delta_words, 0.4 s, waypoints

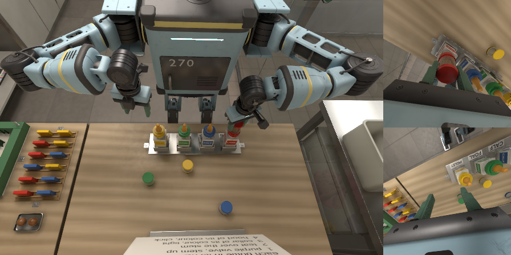R -164 609 394, 0 100 -1, 99 0 -16, 64. L 202 676 383, 0 100 0, -93 0 -36, 43. Base. Camera 863, 4 88 48, 100 -4 0

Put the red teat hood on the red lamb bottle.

R right 0 L up 4 tipaway 0 close 10 B500500500
